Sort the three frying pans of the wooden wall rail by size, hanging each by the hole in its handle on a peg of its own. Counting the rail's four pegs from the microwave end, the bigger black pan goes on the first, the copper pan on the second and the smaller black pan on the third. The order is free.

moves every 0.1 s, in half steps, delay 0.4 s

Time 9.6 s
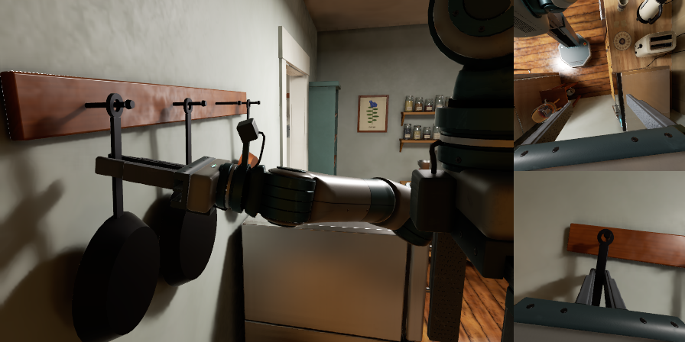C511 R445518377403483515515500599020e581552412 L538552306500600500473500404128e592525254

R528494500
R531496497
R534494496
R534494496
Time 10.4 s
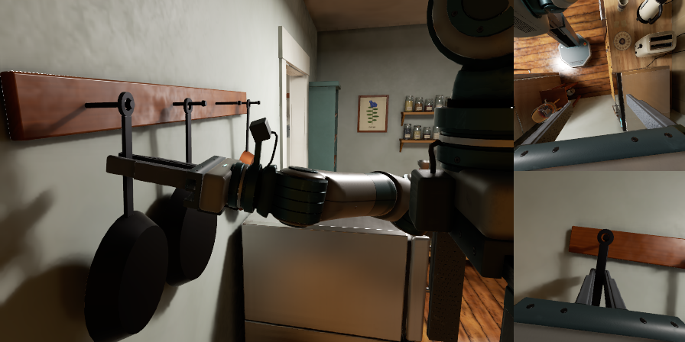C511 R450518376403483515515500599020e582549417 L538552306500600500473500404128e592525254

R570494530
R562494565e523474586
R551494600e525480606
R545496624e529486620
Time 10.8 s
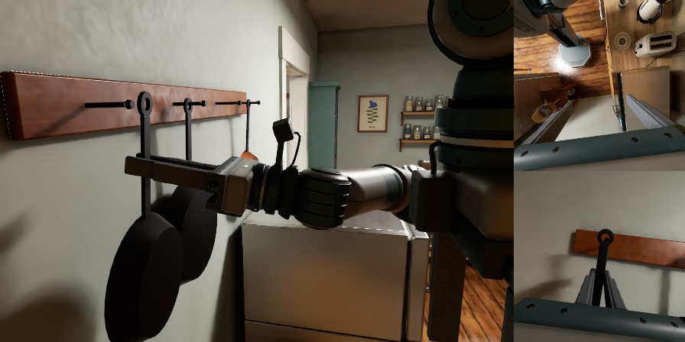C511 R458518374403483515515500599020e584545423 L538552306500600500473500404128e592525254

R542496636e532494626
R543496639e539500626
R544494637e543506623
R545494636e548510619
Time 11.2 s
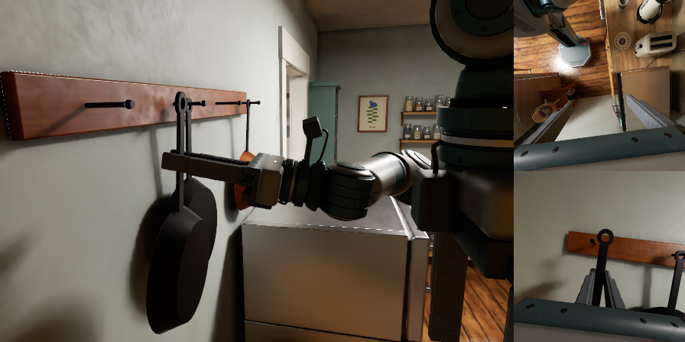C511 R467518382403483515515500599020e588540438 L538552306500600500473500404128e592525254

R545494636e550514615
R544496637e554518611
R543496639e559522607
R543496639e562524602
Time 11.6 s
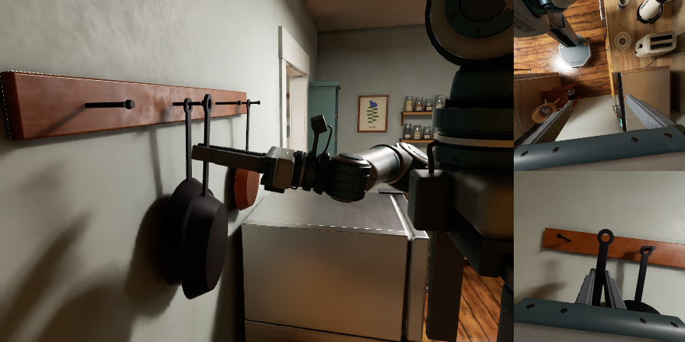C511 R475518409403483514515500599020e595538461 L538552306500600500473500404128e592525254

R543494639e565526596
R544494637e568530591
R545494636e568532587
R546494634e569534581
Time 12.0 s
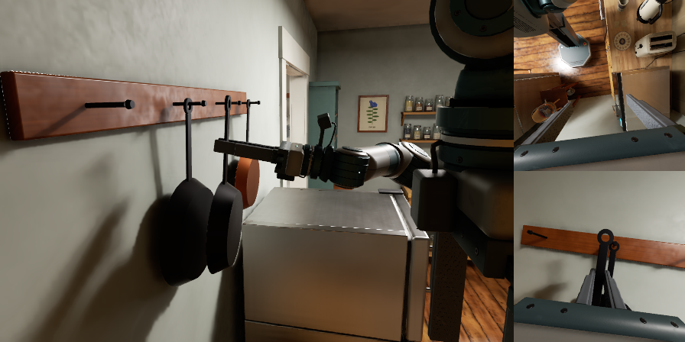C511 R482519432403483515515500599020e605540481 L538552306500600500473500404128e592525254

R546494634e571534574
R546496634e572536568
R544496630e570536560
R540494624e563532552
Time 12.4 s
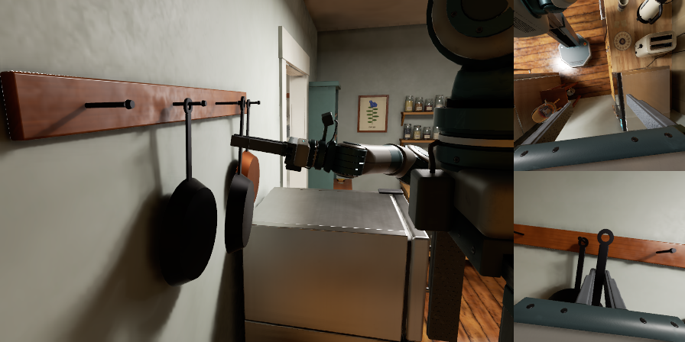C511 R489519456403483515515500599020e618545498 L538552306500600500473500404128e592525254

R530494609e549528539
R514494588e530520524
R494496563
R477494537
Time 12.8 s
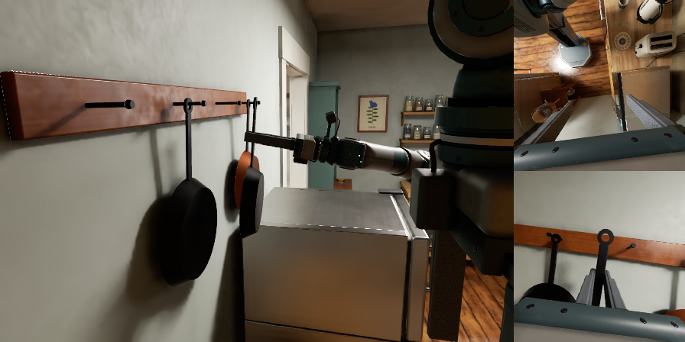C511 R495519477403483515515500599020e632550511 L538552306500600500473500404128e592525254

R471494518
R478494506
hold
R501494498
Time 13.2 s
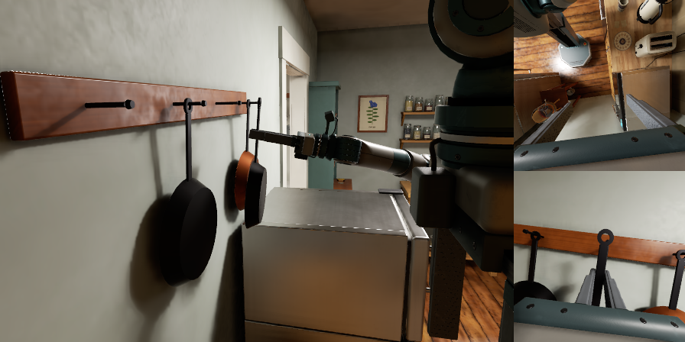C511 R497519496403482515515500599020e639554516 L538552307500600500473500404128e592525254

R505492498
hold
hold
hold
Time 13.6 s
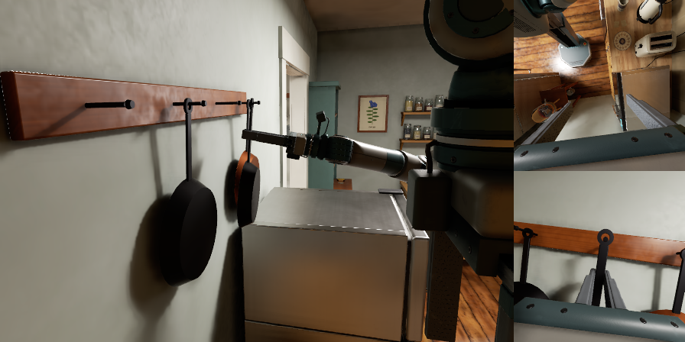C511 R493519497403482515515500599020e636555515 L537552306500600500473500404128e592525254

hold
hold
hold
hold
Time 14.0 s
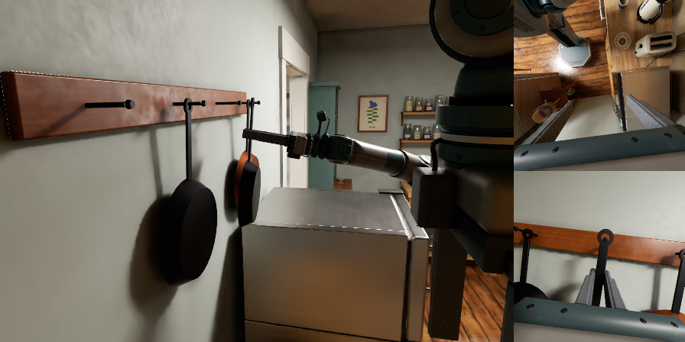C511 R493519498403482515515500599020e636555515 L538552307500600500473500404128e592525254

R508490498
R506490497
hold
hold
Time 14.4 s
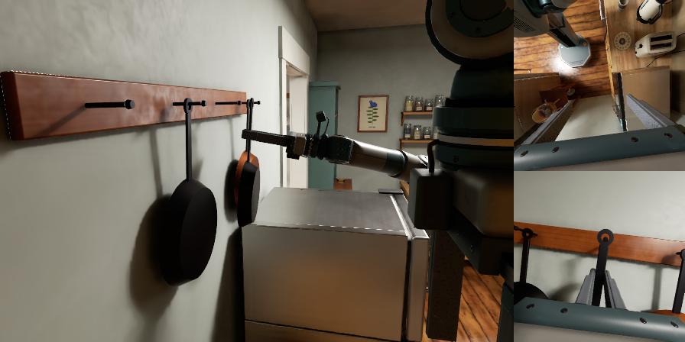C511 R493519497403482515515500599020e636555515 L538552306500600500473500404128e592525254

hold
R496496500
R487498502
R482498504
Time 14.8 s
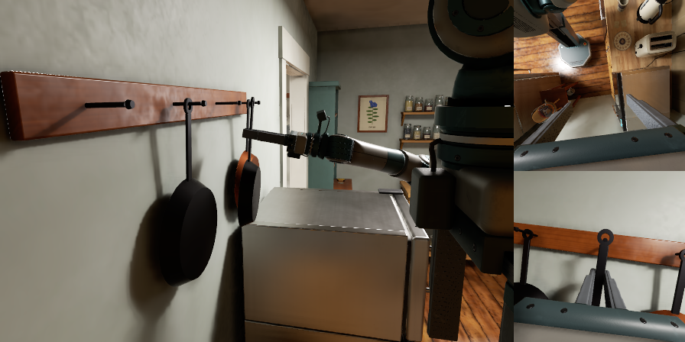C511 R493518497403482515515500599020e636555515 L538552307500600500473500404128e592525254

R479496504
R479494504
R479494504e477492484
R475494507
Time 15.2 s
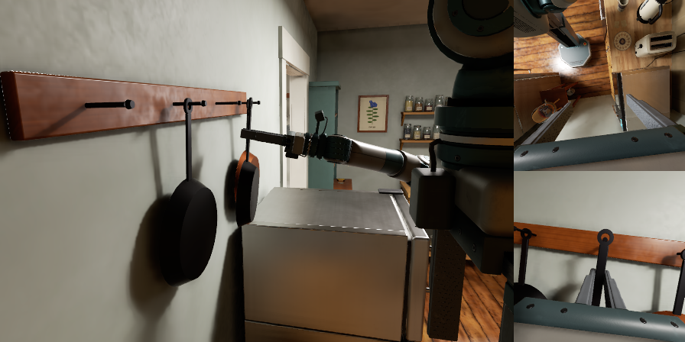C511 R492518498403482515515500599020e635555515 L538552306500600500473500404128e592525254

R470494508
R466496511
R462500511
R469506510
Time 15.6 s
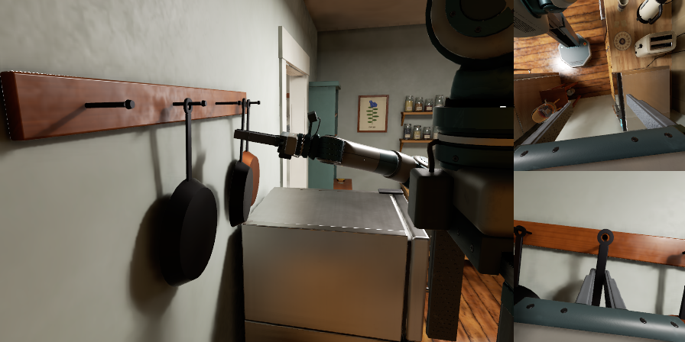C511 R487519499403482515515500599020e632555513 L538552307500600500473500404128e592525254

R480506507
hold
R503504504
hold
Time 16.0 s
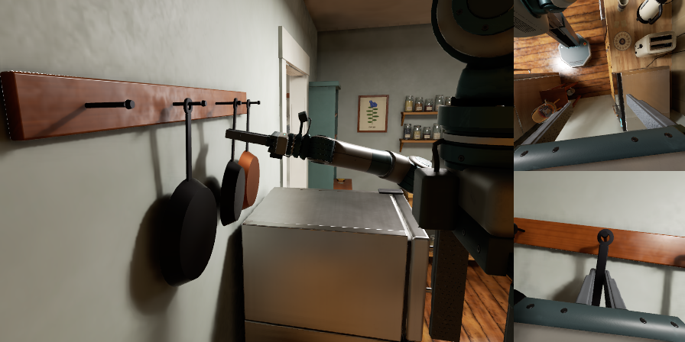C511 R480519501403482515515500599020e627555510 L538552306500600500473500404128e592525254

hold
hold
R503506504498500499530
hold
